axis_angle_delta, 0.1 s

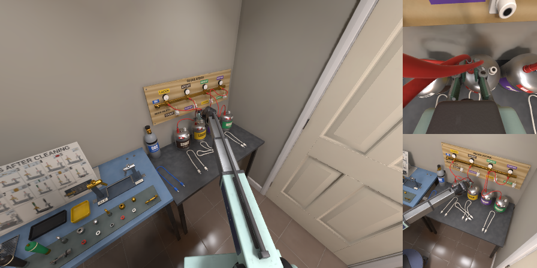R 1049 147 246, 65 44 -62, 56 -83 0, 15. Head -4 38. Camera 41 165 865, 78 -5 -62, -6 -100 0

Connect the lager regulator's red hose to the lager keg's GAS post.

position: 0.1 -0.1 -0.3; rotation: 0.17 0.96 -0.22 0.1; gripper: 0.0
head: -0.2 0.0
